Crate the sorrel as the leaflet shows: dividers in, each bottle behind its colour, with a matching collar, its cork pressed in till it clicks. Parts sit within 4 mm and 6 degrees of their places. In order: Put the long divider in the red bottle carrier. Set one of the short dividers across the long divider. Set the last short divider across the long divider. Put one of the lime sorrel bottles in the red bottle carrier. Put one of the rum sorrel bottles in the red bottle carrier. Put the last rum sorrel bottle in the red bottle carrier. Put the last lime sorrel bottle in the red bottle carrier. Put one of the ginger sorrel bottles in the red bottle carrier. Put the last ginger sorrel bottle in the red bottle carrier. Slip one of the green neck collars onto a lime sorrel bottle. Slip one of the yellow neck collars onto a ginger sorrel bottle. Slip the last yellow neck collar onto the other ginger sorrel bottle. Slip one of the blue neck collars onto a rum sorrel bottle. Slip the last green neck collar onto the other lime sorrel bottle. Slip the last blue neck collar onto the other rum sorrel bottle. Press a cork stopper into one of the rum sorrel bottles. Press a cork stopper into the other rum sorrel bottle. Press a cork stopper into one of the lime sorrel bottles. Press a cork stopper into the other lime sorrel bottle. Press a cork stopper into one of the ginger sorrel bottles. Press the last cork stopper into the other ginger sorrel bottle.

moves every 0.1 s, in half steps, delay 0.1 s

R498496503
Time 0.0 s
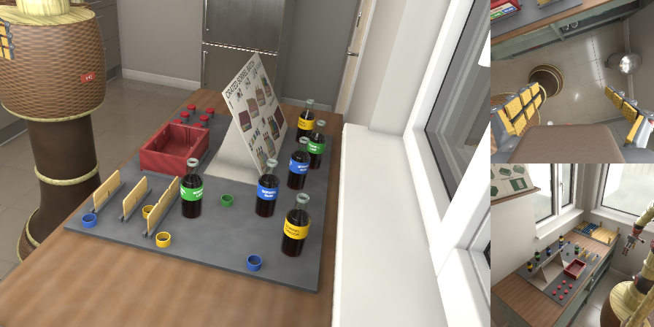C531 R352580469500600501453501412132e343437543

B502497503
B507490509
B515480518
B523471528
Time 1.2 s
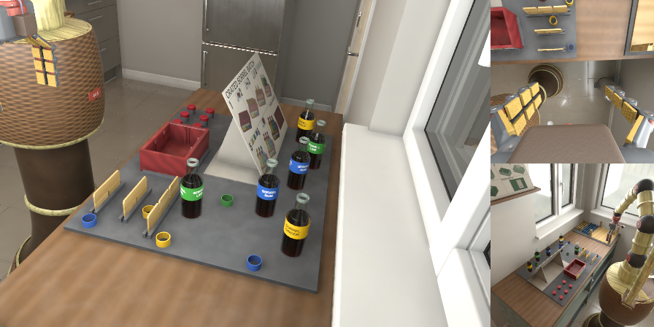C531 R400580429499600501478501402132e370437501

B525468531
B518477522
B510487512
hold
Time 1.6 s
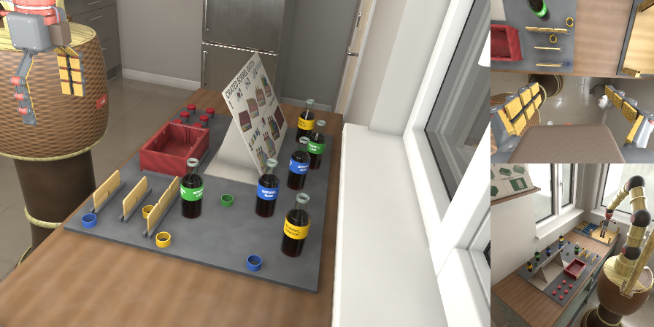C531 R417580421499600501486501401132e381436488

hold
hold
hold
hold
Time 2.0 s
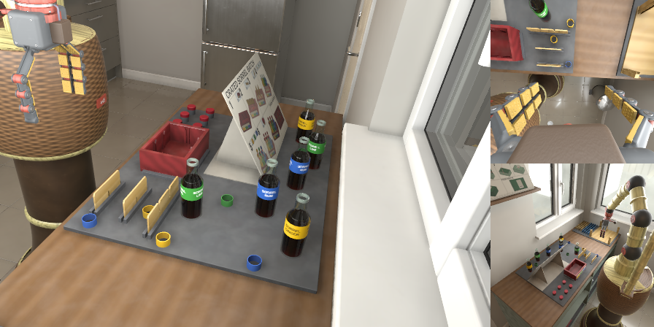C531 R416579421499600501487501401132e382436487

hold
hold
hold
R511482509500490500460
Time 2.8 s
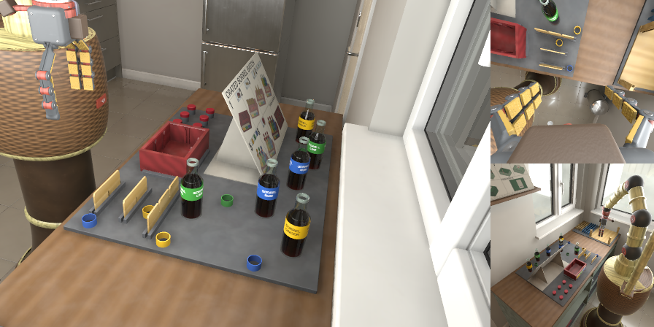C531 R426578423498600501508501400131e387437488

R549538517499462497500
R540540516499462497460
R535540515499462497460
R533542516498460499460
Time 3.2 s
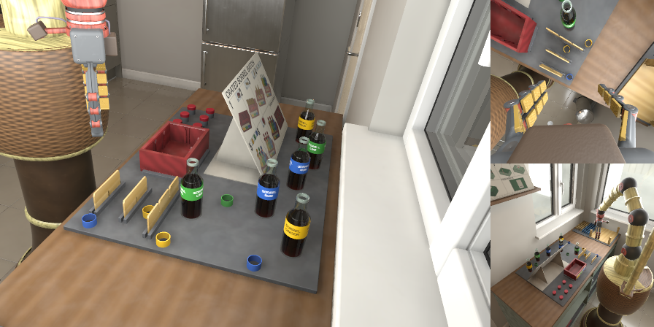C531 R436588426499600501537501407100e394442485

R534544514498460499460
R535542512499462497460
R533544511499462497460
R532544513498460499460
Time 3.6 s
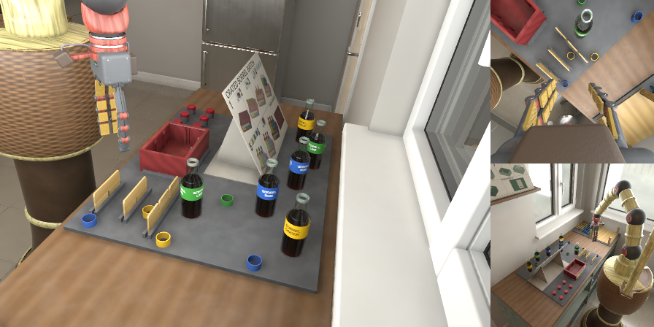C531 R444598428499600500562500422063e401448481

R532544513498460499463
R532544513498462499500
R532546513501462498500
R532548513501462498500
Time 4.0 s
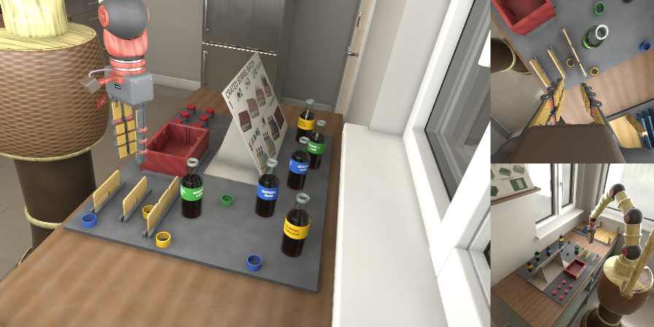C531 R450607430499600500580501440032e407453479

R535550512499460497500
R536554514498460499500
R534558514498464499500
R524558511498474499500
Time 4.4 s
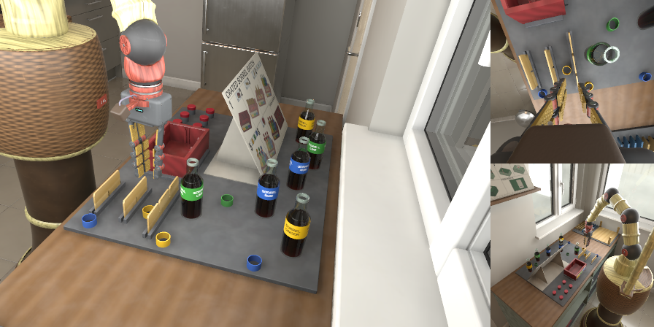C531 R459621433499600500595501469026e417465475

R510554506499484497500
R502548504499492497500
R498540503
R499522502
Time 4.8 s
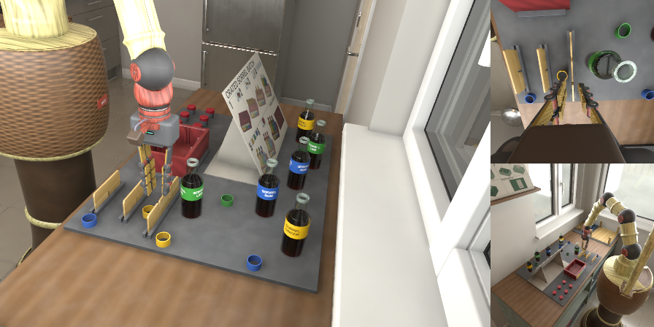C531 R461631433500600500597500477026e420471473

hold
hold
hold
hold
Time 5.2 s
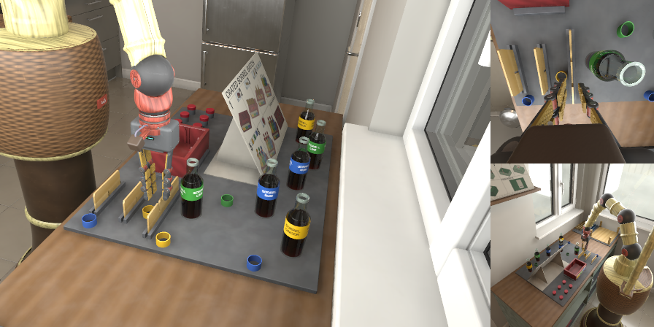C531 R461633433500600500597500477026e421474472

hold
R498496503
R498494503
hold
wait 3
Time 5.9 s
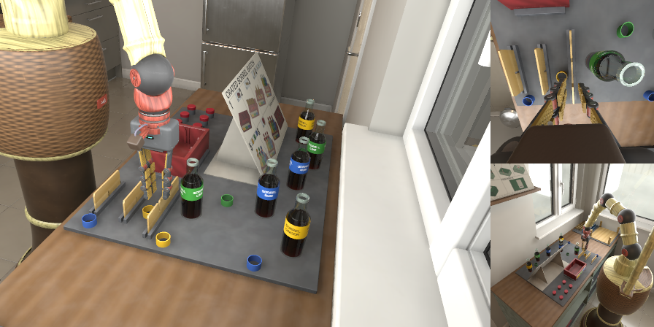C531 R461633434500600500597500477026e421473472

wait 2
R497504501
R497512501
R497520501
R499524502
R498524503
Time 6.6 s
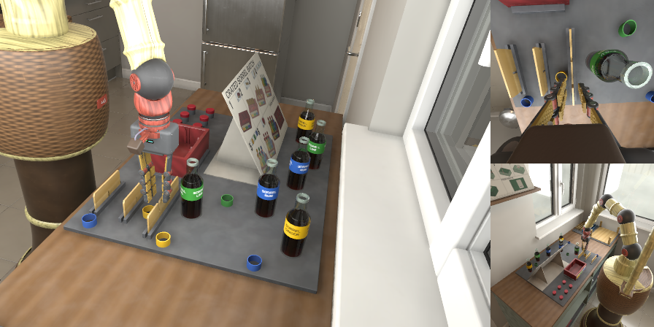C531 R461636433500600500597500477026e422476471

R499520502500500500474
R498514503
R498506503
R499500502
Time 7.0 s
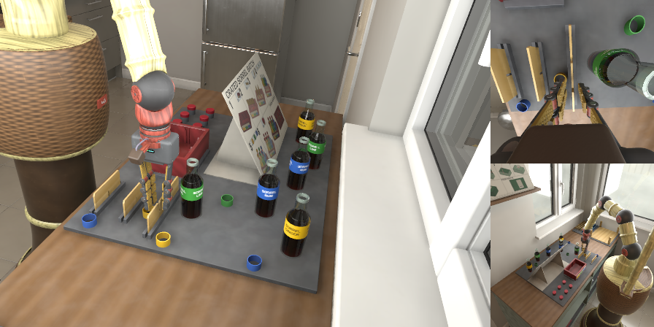C531 R461641433500600500597500477026e424480470

hold
hold
hold
hold
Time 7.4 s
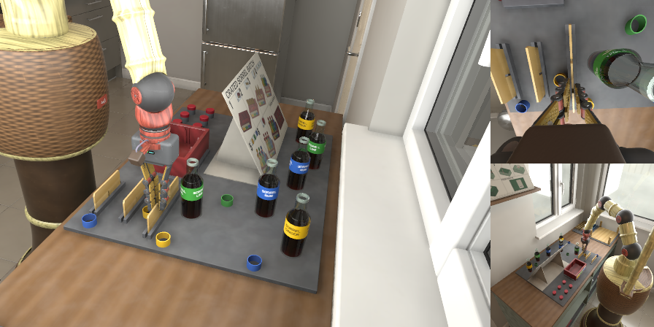C531 R461642433500600500597500477004e424480469

hold
R498476503
R497454505
R491434514
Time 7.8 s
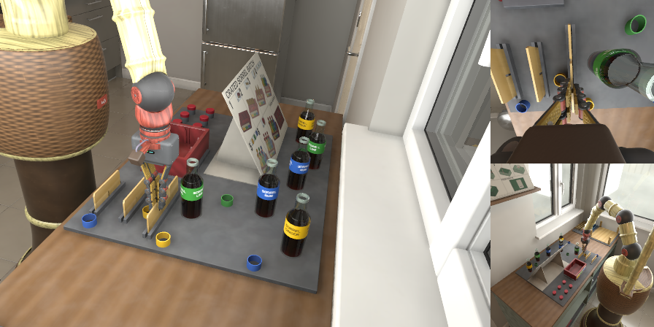C531 R461641433500600500597500477003e423479470

R483426527
R483422549
R486426567
R493436583
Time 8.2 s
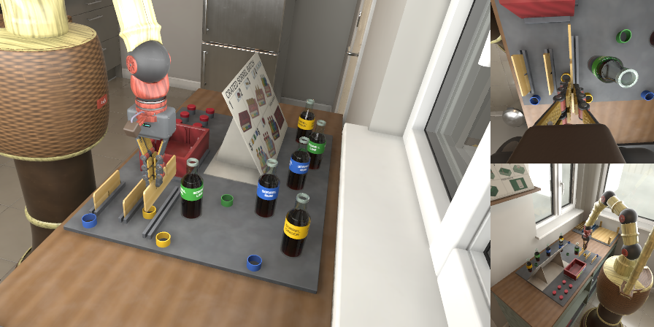C531 R458626439501600500597499477003e418466477

R498446593
R501460600
R501472603
R502484605
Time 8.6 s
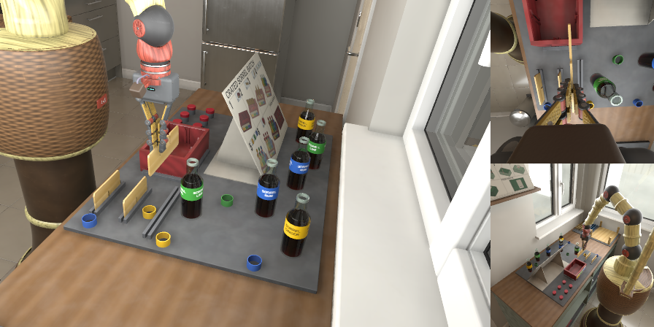C531 R458614457500600499597499477003e415454491

R503492608
R500502609
R498510608
R499516599
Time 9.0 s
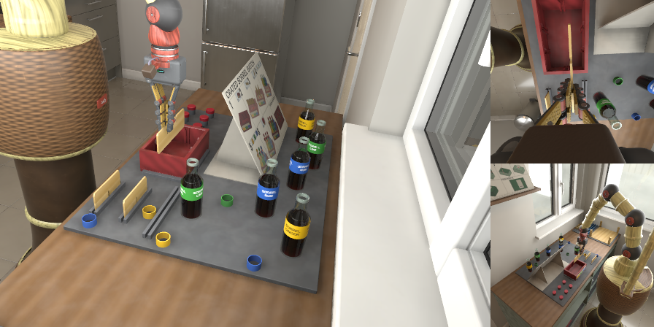C531 R458613480500600499597500477003e416450503

R499522587
R499526558
R497524531
R498514511
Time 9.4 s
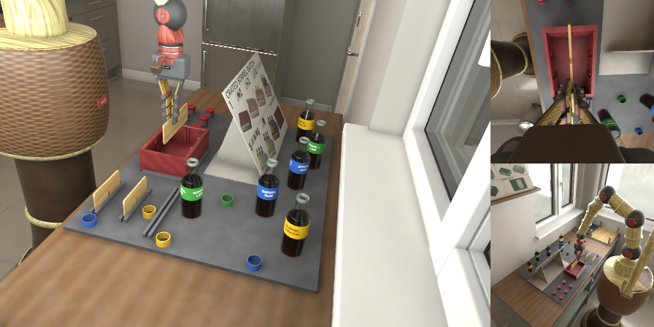C531 R459618498500600499597500477003e421452512

hold
hold
hold
hold
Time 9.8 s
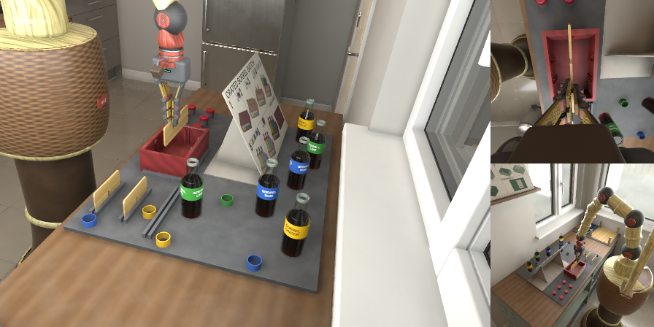C531 R459619499500600500597500477003e421453512

hold
R498498499
R498500499
hold
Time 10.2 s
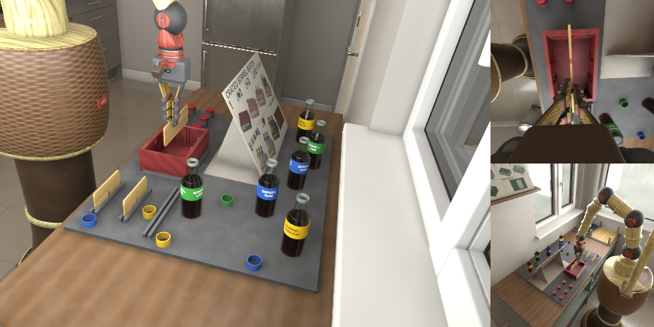C531 R459620499500600500597500477003e421453512

hold
hold
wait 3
R498508496
R497518493502500501500
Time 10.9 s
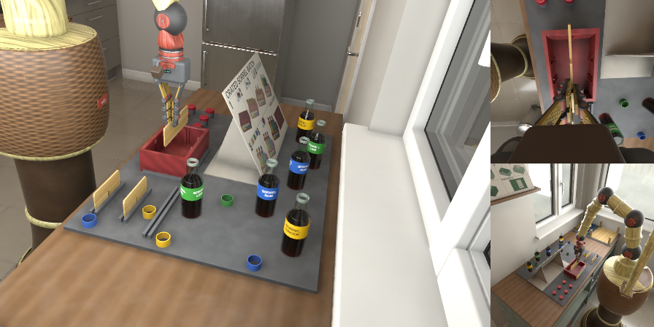C531 R459620499500600500597500477003e421453512

R497514493
hold
hold
hold
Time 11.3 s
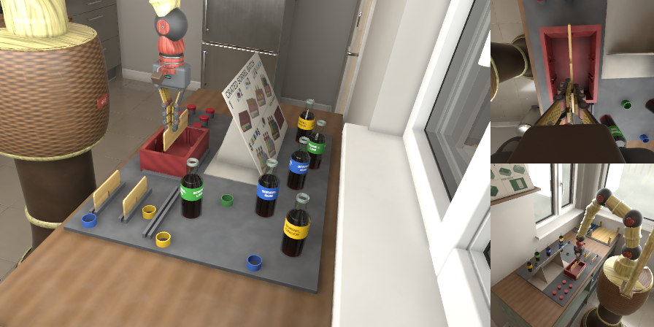C531 R459623498499600500597501477003e423455510

hold
R500508500
R500522500
R497530501
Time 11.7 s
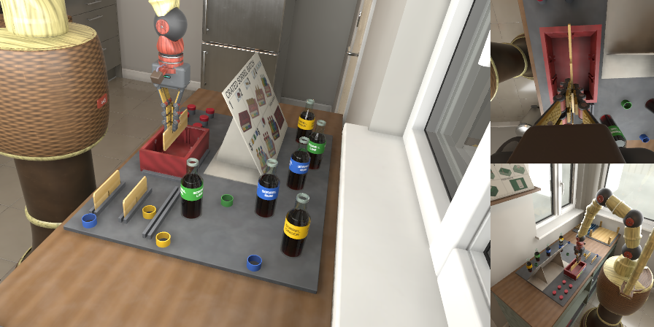C531 R458624498499600500597501477003e425457510

R498530499
R498530499
R497532501
R497532501
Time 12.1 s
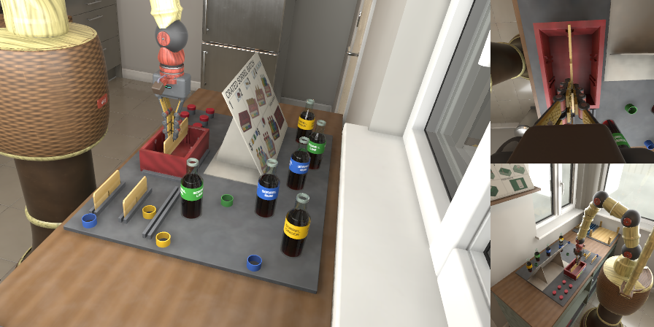C531 R459631498499600500597501477003e428462509

R497530501
R497526501
R497520501
R497510501
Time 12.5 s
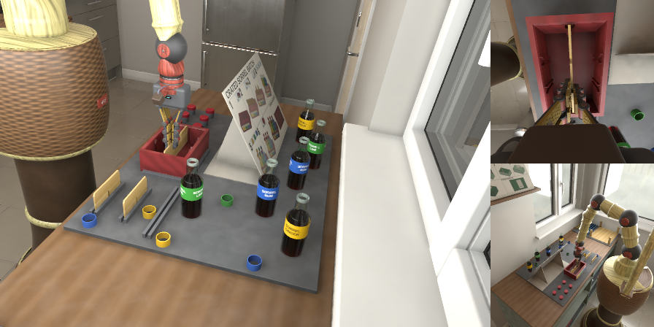C531 R459638498499600500597501477003e432468507

hold
hold
R498496499
hold
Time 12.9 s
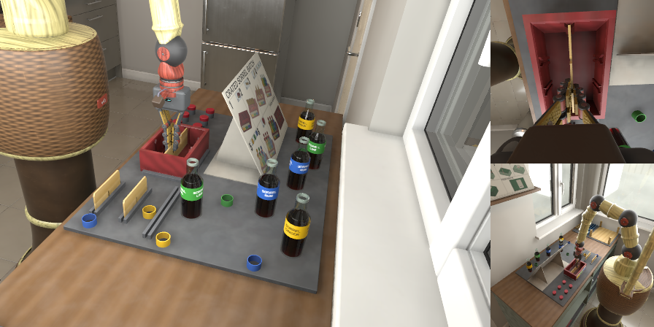C531 R459639498499600500597501477003e433469507

hold
R497498501
R497498501500500500512
hold
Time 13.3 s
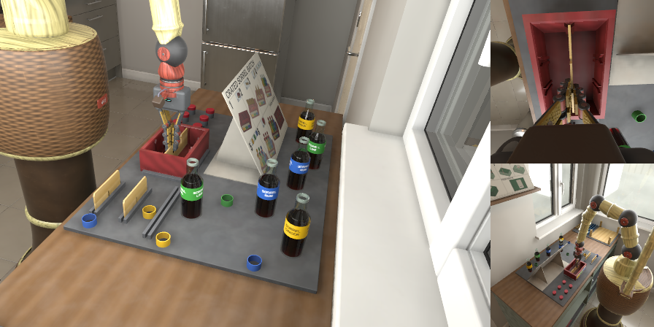C531 R459639498499600500597501477003e433469507

hold
hold
hold
hold
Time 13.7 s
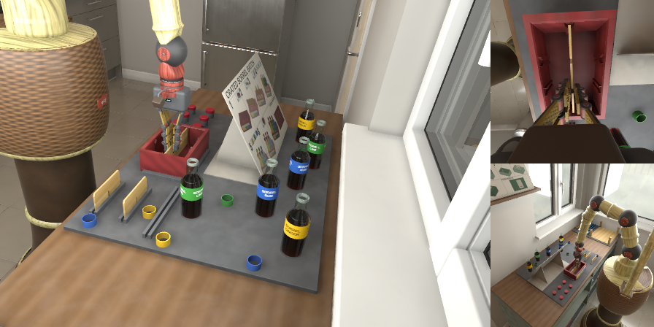C531 R459639498499600500597501477012e433469507

R497496501500500500508
R497480501
R498460499
R498450492499498497500
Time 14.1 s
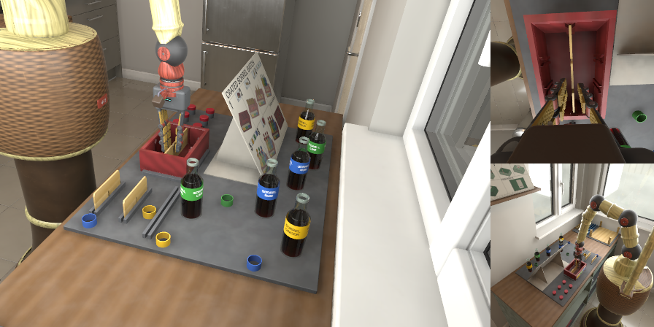C531 R458638498499600500597501477026e432468507

R493454481
R484462454500500500500
R478470422
R472476402
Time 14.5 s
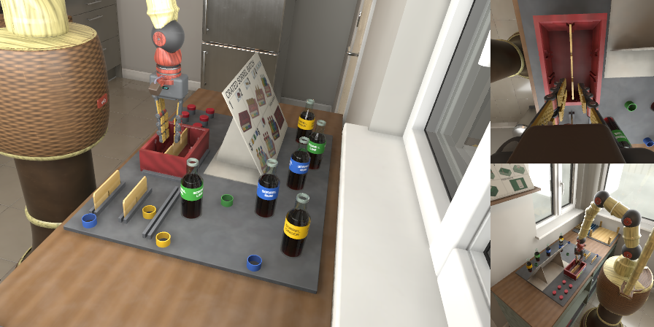C531 R457629493500600500597500477026e425460506

R471478392
R469488393
R470500398
R470512398
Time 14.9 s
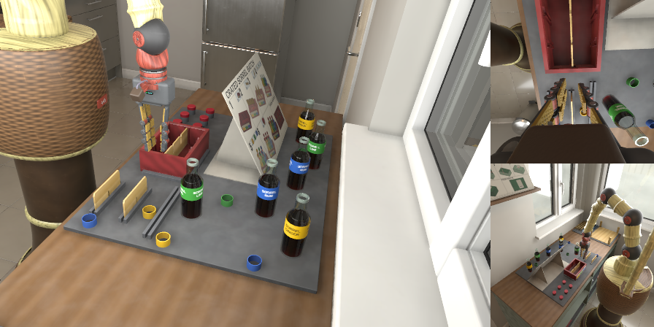C531 R451625472500600501597500477026e418458493

R469518395
R471520396
R471522404
R477524428
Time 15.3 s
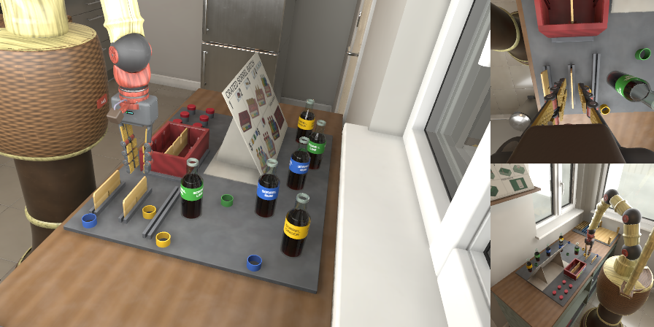C531 R445629449500600502597500477026e414464479

R485524460
R495516485
hold
R499498502
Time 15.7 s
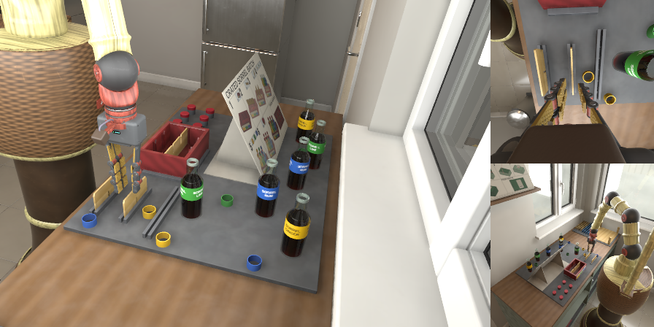C531 R442634438500600501597500477026e413469472

hold
hold
hold
hold
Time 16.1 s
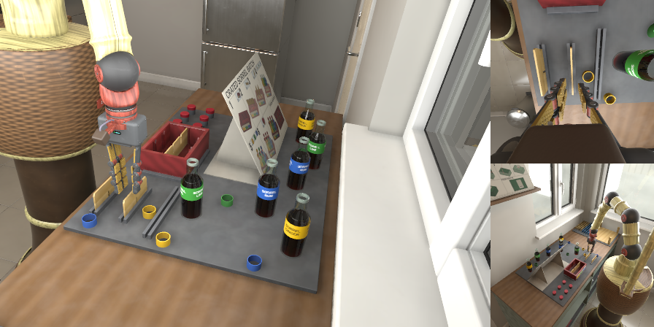C531 R442634438500600501597500477026e413470471

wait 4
R498496503
hold
R498496503
hold
hold
R498506503
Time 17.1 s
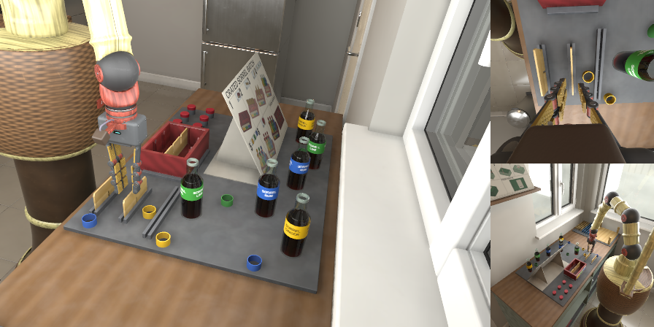C531 R442634439500600501597500477026e413469472

R500518504
R500526504
R499528502500500500474
R499522502
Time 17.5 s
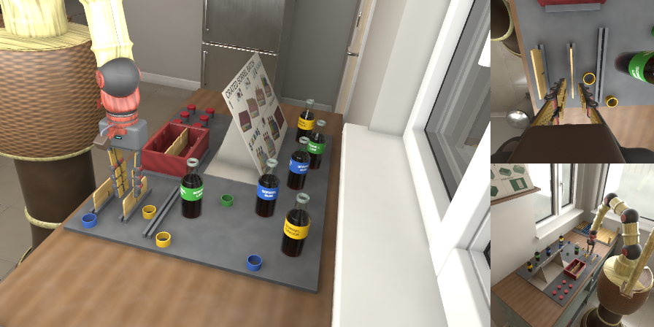C531 R442638439500600501597500477026e414472470

R499514502
hold
hold
hold
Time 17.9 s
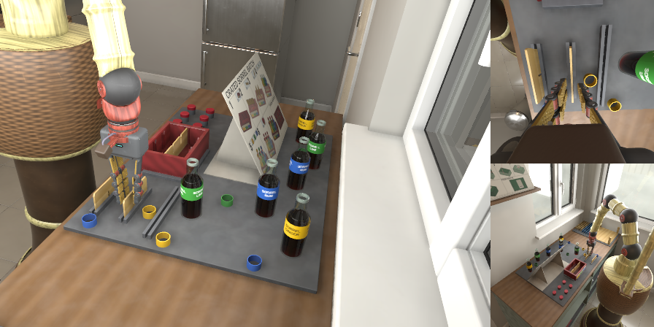C531 R442642439500600501597500477017e415476469

hold
hold
hold
R499478502
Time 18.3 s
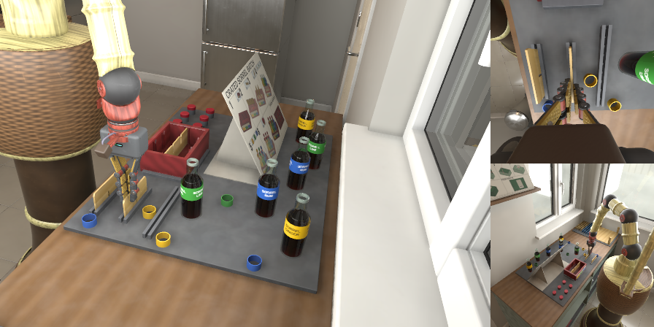C531 R442642439500600501597500477003e415476469

R497458505500502500500
R499444516500510500500
R503444533500522500500
R507446549500530500500
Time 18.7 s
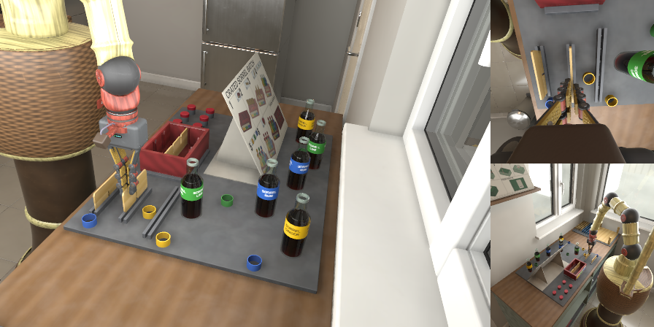C531 R442635440500600501597500474003e413470472

R508450559502536501500
R508454562502538501500
R509456560502538501500
R509460560503538499500
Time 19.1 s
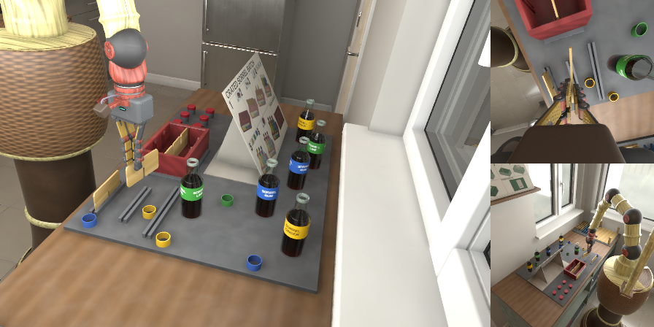C531 R445624453500600500585500448003e412458485

R509464560501538498500
R508470562501538498500
R507472564502538501500
R508476562502538501500
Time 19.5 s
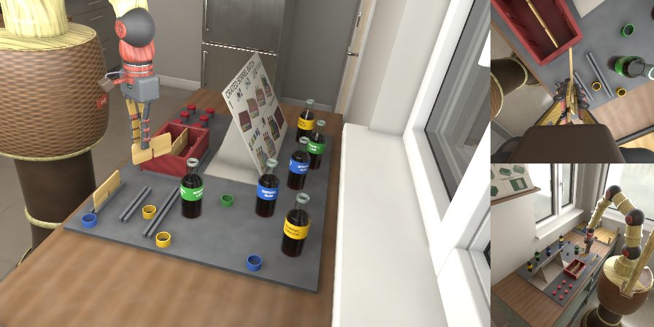C531 R447617464500600500570500428003e411453492

R511478561501538498500
R509484565503538499500
R510486566503538499500
R509490567503538499500
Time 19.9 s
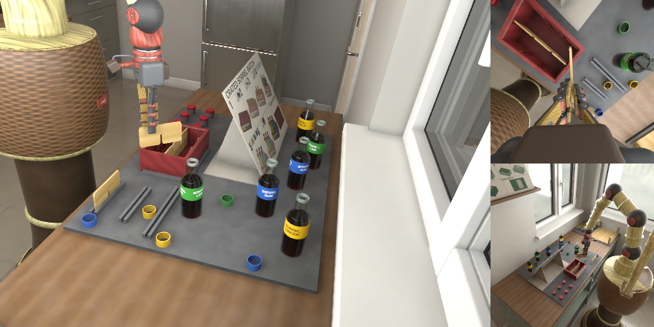C531 R449613477500600500546500411003e411449501

R510492566501538498500
R509496567501538498500
R510500570503538499500
R511502573502538501500
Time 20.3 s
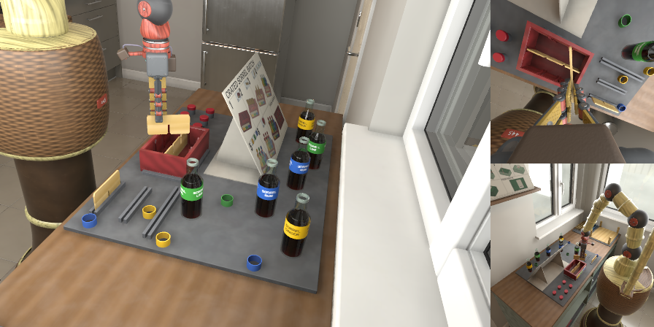C531 R451612491500600499520499402003e412447509

R511506573502538501500
R511514576503538499500
R511522573503536499500
R506528551501526498500
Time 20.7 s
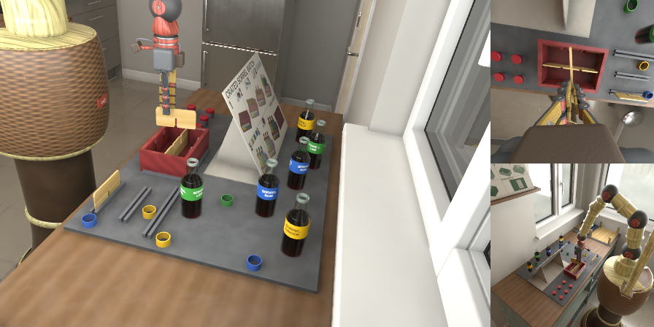C531 R454614507499600499491499400003e416448518

R503530525501516498500
R499518509
R498504499
R497498498501500498500
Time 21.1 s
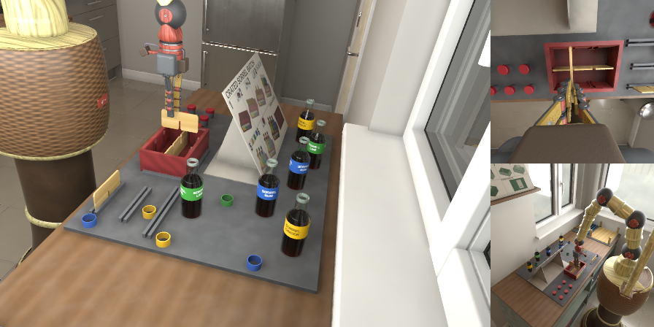C531 R456620515499600500478499403003e421452521

hold
hold
hold
hold
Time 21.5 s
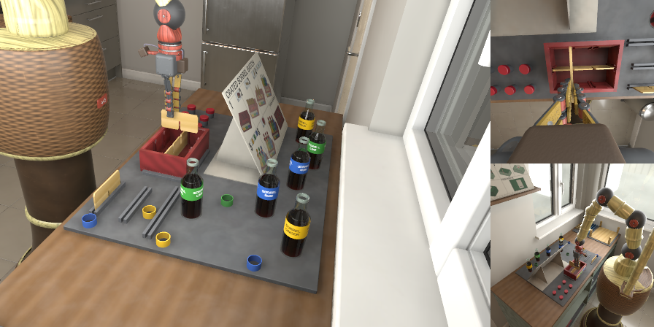C531 R455620515500600500477500403003e421452521

R498498496
R499498494
hold
hold
hold
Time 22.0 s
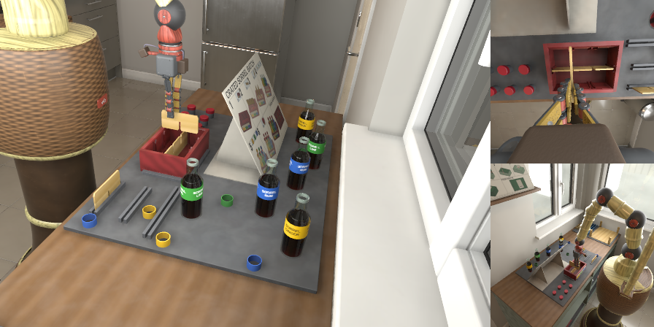C531 R456620514500600500477500403003e421452521

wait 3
R499506497
R501514498
R499512497
R498502499500502500500
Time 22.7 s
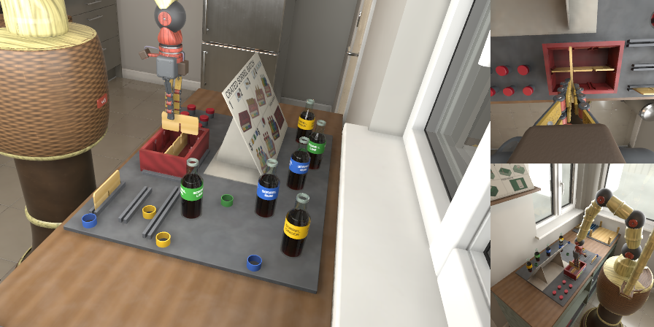C531 R456622514500600500477500403003e423454521

hold
hold
hold
hold
